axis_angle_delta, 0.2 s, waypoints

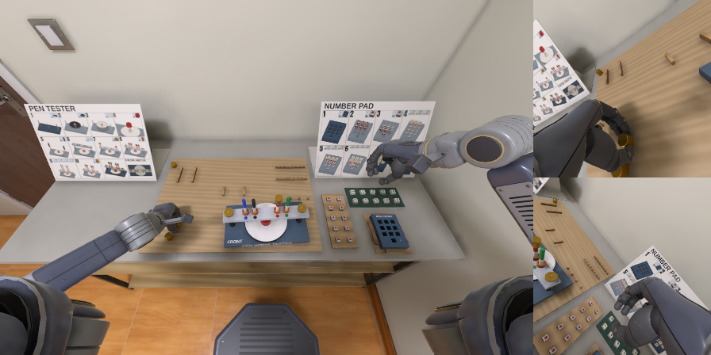R 439 -293 261, 0 0 -100, 93 38 0, 18, tips 15 30 124, 24 64 125, 6 63 126, -10 41 66, -22 39 59. L 411 308 30, 0 0 -100, -97 -25 0, 22, tips 15 -28 124, 24 -65 125, 7 -65 125, -10 -40 66, -22 -39 60. Base. Head 0 52. Camera 108 0 675, 62 0 -79, 0 -100 0

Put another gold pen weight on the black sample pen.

right position: 0.0 0.0 0.0; gripper: 1.8; thumb: 0.0 0.0 0.0; index: 0.0 0.0 0.0; middle: 0.0 -0.1 0.0; ring: 0.0 0.0 -0.1; little: 0.0 0.0 -0.1
left position: 0.0 0.0 0.0; gripper: 0.1; thumb: 0.0 -0.1 0.0; index: 0.0 1.0 0.0; middle: 0.0 0.2 -0.1; ring: 0.0 0.0 0.0; little: 0.0 0.0 -0.1
base: 0.0 0.0 0.0
head: 0.7 0.3
